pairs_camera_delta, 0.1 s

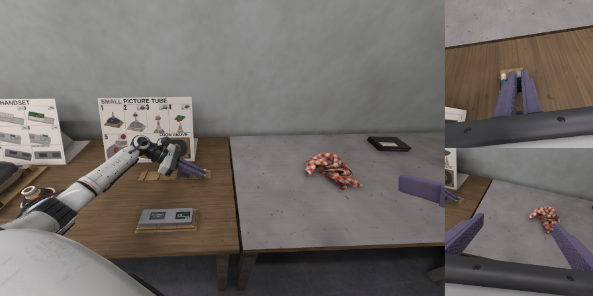R 327 45 226, -10 -10 99, 99 -9 9, 128. L -93 108 692, 80 45 40, 4 63 -78, 10. Base. Head 27 39. Camera 547, 0 -78 -63

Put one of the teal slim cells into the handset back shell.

L: position x=-1 y=-13 z=-16 grip=-2 | base forward=+0 left=+0 turn_left=+0.0 | head pan=+0.1 tilt=-0.1
